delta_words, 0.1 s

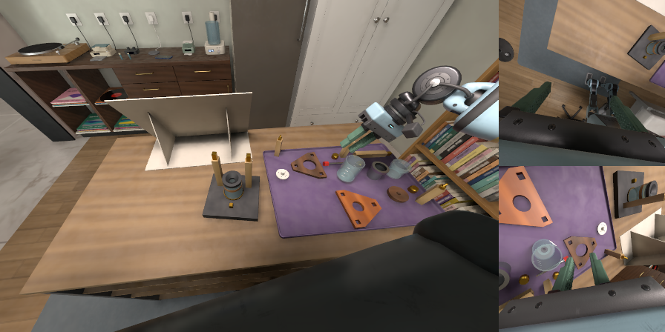R 304 346 374, -50 87 3, -87 -50 2, 30. L -343 120 45, 0 100 0, 97 0 26, 110. Base. Camera 503, 0 76 65, 100 0 0

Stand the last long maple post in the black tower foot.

R right 23 down 9 away 9 tipnear 4 cw 7 tipright 3 L right 0 B500500500
